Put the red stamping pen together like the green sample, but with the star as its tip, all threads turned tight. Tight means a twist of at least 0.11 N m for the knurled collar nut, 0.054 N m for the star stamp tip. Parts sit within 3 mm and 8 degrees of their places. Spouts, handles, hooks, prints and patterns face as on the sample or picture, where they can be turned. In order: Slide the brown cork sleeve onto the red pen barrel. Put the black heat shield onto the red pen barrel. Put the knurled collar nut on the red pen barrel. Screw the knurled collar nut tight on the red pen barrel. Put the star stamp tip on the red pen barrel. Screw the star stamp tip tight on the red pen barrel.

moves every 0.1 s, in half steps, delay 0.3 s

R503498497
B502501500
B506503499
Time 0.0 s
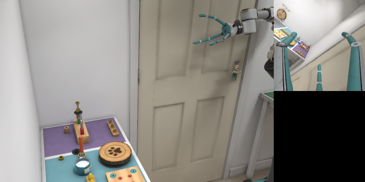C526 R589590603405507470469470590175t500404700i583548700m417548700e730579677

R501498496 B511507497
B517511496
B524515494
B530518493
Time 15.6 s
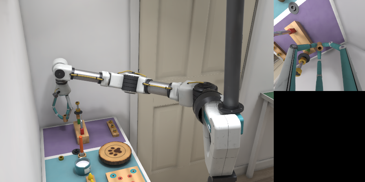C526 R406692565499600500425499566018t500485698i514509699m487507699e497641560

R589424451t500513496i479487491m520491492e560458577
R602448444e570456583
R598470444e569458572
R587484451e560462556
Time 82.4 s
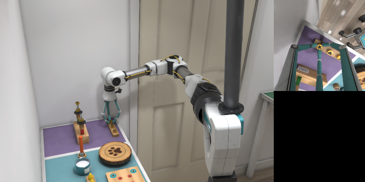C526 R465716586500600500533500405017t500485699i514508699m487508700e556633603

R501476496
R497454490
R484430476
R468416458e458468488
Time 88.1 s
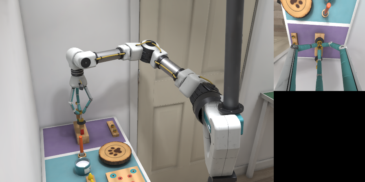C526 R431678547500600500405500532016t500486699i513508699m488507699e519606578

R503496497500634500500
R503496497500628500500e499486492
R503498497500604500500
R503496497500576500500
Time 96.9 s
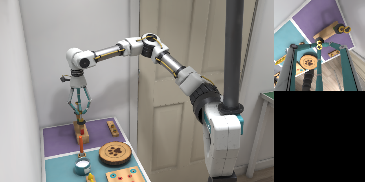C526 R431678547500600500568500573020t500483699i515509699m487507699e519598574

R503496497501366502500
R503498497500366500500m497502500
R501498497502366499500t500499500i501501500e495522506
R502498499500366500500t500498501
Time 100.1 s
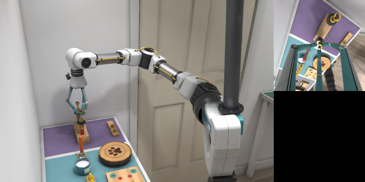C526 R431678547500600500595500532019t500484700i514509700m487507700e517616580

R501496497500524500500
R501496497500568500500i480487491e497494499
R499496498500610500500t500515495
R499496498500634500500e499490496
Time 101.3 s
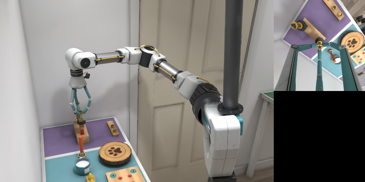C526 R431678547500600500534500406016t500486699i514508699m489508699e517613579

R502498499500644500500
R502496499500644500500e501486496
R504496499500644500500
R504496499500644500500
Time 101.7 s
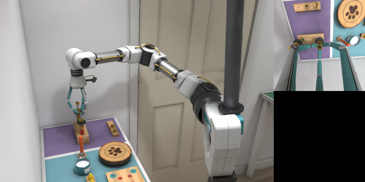C526 R431678547500600500454500411016t500486699i514508699m489508699e517611579

R504496499500644500500e501486496
R503496497500644500500i479488491m519488492
R503496497502644499500
R503496497500644500500e500486494
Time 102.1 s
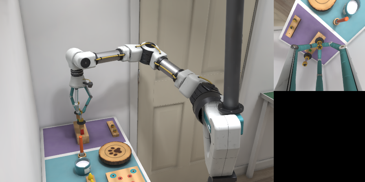C526 R431678547500600500403500475016t500486699i514508699m489508699e518609579

R504496499500644500500
R504496499500644500500e502482493
R503496497500644500500
R503496497500644500500
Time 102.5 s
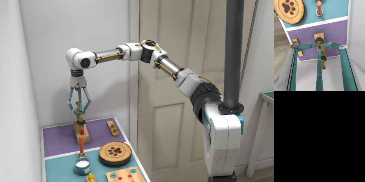C526 R431678547500600500416500555016t500486699i513508699m488507699e519605578

R503496497500644500500e497484490
R503496497500642500500
R503496497500642500500e500476487
R503496497500644500500
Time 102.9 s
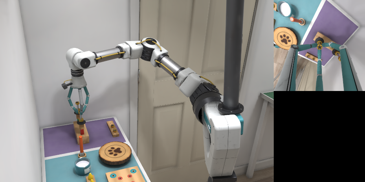C526 R431678547500600500485500599016t500486699i513508699m488507699e519603577

R501496497502620499500t500507498i489493496m510494497
R501496496500578500500t500501500i500500501m500500501
R499496498500514500500t500499500i501500500m499500500
R501496497500448500500t500499500i501501500m499501500e497512503
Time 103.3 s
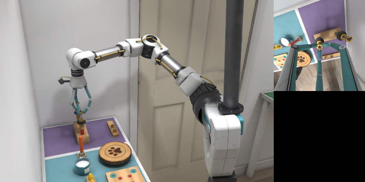C526 R431678547500600500561500580016t500486699i513508699m488507699e519599575

R502498499500400500500t500498499i501501499m499501499
R502498499501376502500t500497499i502501499m498501499e496518508
R503498497501368502500t500497500i503501500m498502500
R503498497500366500500i502501500m497502500
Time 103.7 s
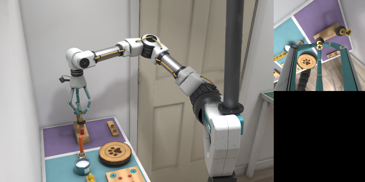C526 R431678547500600500550500587021t500484699i515510700m486508700e519599575

R503496497500366500500t500498500i501500500
R504498499500366500500t500499500e496522508
R502498499500366500500t500499500m499500500
R504496499500366500500
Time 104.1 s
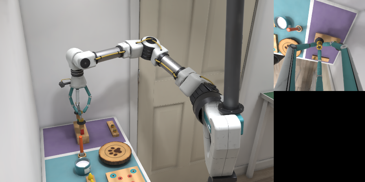C526 R431678547500600500476500597027t500481699i517511699m483511699e519603577

R503496497500366500500e495518504
R501498497500366500500t500499500
R504496499501364502500
R504498499500364500500e495518504
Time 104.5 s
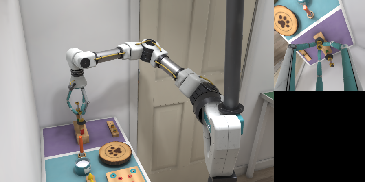C526 R431678547500600500415500552028t500480699i517510699m482511699e518606578

R502498499500366500500
R501498497500366500500e496514501
R501498497500366500500
R501496497500366500500e496514501
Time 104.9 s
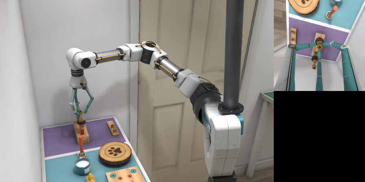C526 R431678547500600500403500476028t500479699i517510699m482511699e518608579

R501496497501366502500
R503496497501366502500e497514503
R503498497500366500500
R501498497500366500500e496510499
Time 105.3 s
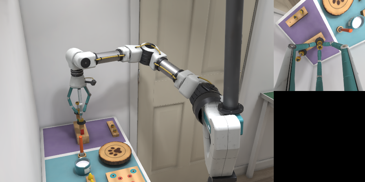C526 R431678547500600500447500415028t500479699i517510699m482511699e518610579

R501498497500366500500
R501496497501364502500
R501496497501364502500e496514501
R501496497500366500500
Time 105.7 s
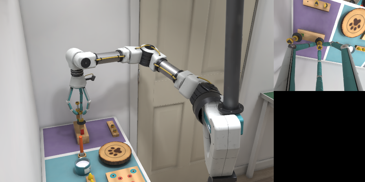C526 R431678547500600499522499403028t500479699i517510699m482511699e517612580

R501498497502366499500
R503496497500366500500e496510499
R503496497501366502500t500504500i497498500m504497500
R505496496501366502500
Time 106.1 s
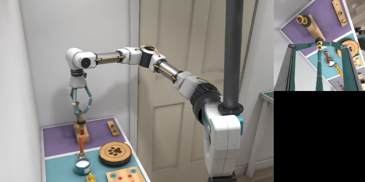C526 R431678547500600500585499447028t500479699i517510699m482511699e517615580

R505498496500388500500e499510503
R503500497500430500500t500504500i497498500m504498500
Ri497498500m504498500
Rt500500501i497498500m501500500
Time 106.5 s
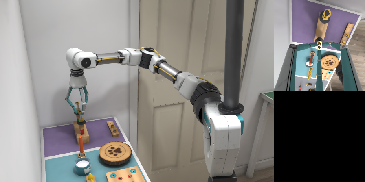C526 R431678547500600500598500519021t500483699i515509699m486508699e517616580

Rt500504499i494496498m507496497
Rt500511496i486492495m515492494
R502496499500508500500m515492494
R504496499500546500500i487492494
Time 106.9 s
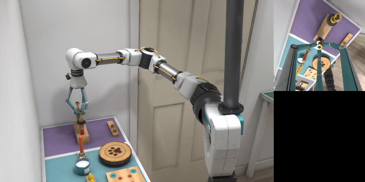C526 R431678547500600500595500532018t500484700i513508699m487507699e517616580

R504496499500590500500
R503496497500624500500e499492498
R501496497500638500500
R501496497500642500500t500510496i486492494m515491494
R501496497500644500500t500512496i484491494m517490493e498488494
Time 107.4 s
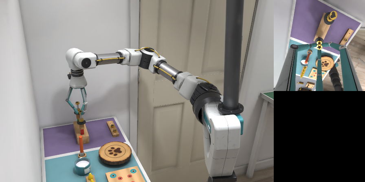C526 R431678547500600500600500502016t500485699i513508699m488507699e517616580

R501496497500644500500t500514495i482490493m519488492
R501496497500644500500i481489492
R501496497500644500500e499492496
R501496497500644500500
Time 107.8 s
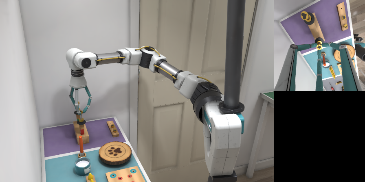C526 R431679547500600500570500428016t500485698i513508699m488507699e517613580

R501496497500644500500e496486493
R501496497500644500500
R504496499500644500500e501486496
R502496499500644500500
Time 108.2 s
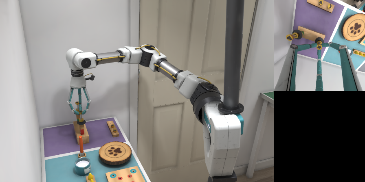C526 R431679547500600500494500400016t500485698i513507699m488507699e518612580

R502496499500644500500e498488494
R502496499499644498500
R504496499500644500500e500484494
R504496499500644500500
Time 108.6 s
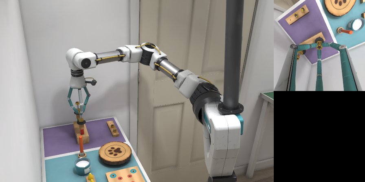C526 R431679547500600500422500438016t500485698i513507699m488507699e518609579

R504496499500644500500
R504496499500644500500e500486494
R504496499500642500500
R503496497500642500500
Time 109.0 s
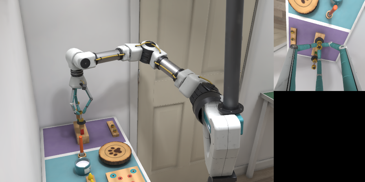C526 R431679547500600500401500516016t500485698i513507699m488507699e518607578

R503496497500644500500e502484493
R503496497500644500500
R503496497500644500500
R503496497500644500500e501482491
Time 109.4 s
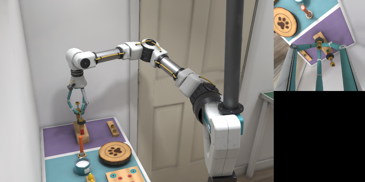C526 R431679547500600500445500584016t500485698i513507699m488507699e519604577

R503496497500644500500
R503494497500636500500t500511496i485492494m514491494
R501496497502600499500t500504499i495497498m505497498
R501496497500550500500t500499500i501500500m499500500e496494493
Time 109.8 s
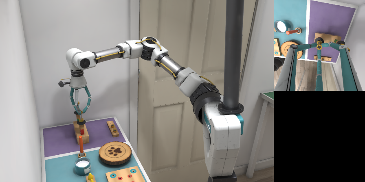C526 R431679547500600499526500597016t500485698i513507699m488507699e519600576

R501496496501478502500t500499500i501501500m499501500
R501496497501418502500t500498500i501501500m499501500
R503496497501378502500t500498500i502501500m498501500e496518508
R504496499500364500500t500498500
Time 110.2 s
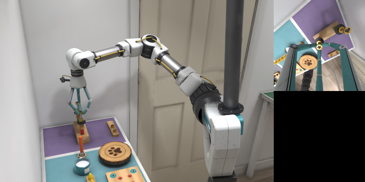C526 R431679547500600500570500571019t500484699i514508699m487507699e519599575

R503498497500360500500
R503498497500360500500t500499500i501501500m497502500e494526508
R504498499500360500500i501501500
R502498499500360500500t500498500i502501500e497518505
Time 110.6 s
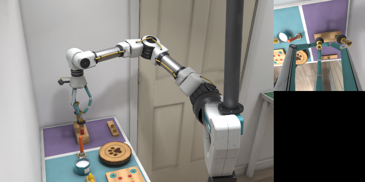C526 R431678547500600500511500599023t500481699i516509699m485509699e519602576

R502496499500360500500t500499501
R503498497500360500500t500499501
R503498497500360500500e495522506
R503496497501358502500
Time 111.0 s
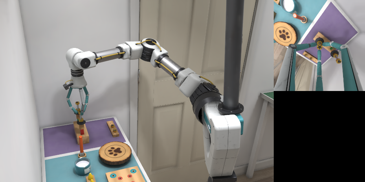C526 R431678547500600500436500577028t500480699i517510699m482510699e519605578

R502496499501358502500e495516504
R502496499500360500500
R502498499500360500500e496512501
R502498499500360500500
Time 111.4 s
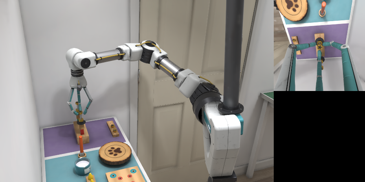C526 R431678547500600500400500505029t500479700i518510699m482510699e518608579

R501496497500360500500
R501496497501360502500e497516503
R501498497500360500500
R501498497501358502500
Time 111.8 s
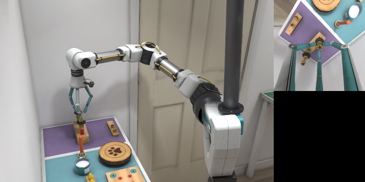C526 R431678547500600500428500431029t500479700i518510699m482510699e518610579

R503498497500358500500e496516501
R503498497500360500500
R501496497500360500500e493510498
R501496497501360502500t500503500i498499500m502499500
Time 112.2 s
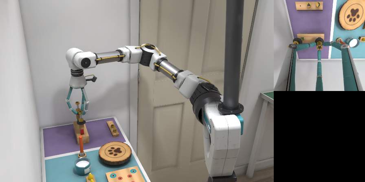C526 R431678547500600500501500400029t500479700i518510699m482510699e517613580

R503498497501360502500t500506500i497498500m504498500e496510501
R505498496501366502500i497498500
R505496496500404500500t500506500i497498501m504498500
R503496497500448500500t500506500i497498501m504497500
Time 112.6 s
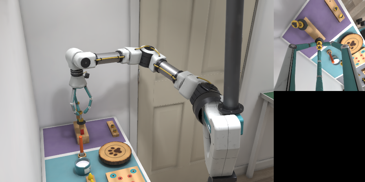C526 R431678547500600500573499432026t500481700i517510699m483510699e517614580

Rt500502500i500501500m501500500
Rt500506498i492496497m508496497
Rt500512495i484490493m517492493
Rt500516493i479487491m522488490
